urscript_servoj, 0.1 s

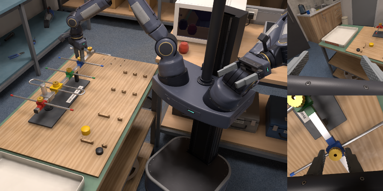R joints 53 23 -4 83 -11 58 131, 305 -614 147, 0 0 -100, -5 -100 0, 41. L joints 2 -49 -18 133 32 46 91, 295 255 422, 84 -44 -31, -52 -81 -27, 110. Torso joints 551. Base. Camera 1077 577 972, -58 -53 -62, -68 73 1
servoj([0.9205, 0.4034, -0.0705, 1.4483, -0.1923, 1.0042, 2.2875]) # right
rq_move(159) # right
servoj([0.0320, -0.8526, -0.3105, 2.3132, 0.5653, 0.7999, 1.5936]) # left
rq_move(0) # left
set_torso([0.551])
set_base([0.000, 0.000, 0.0000])

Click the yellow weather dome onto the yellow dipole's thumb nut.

servoj([0.9028, 0.3599, -0.0661, 1.4510, -0.1811, 1.0409, 2.2933]) # right
set_base([0.000, 0.000, 0.0002])
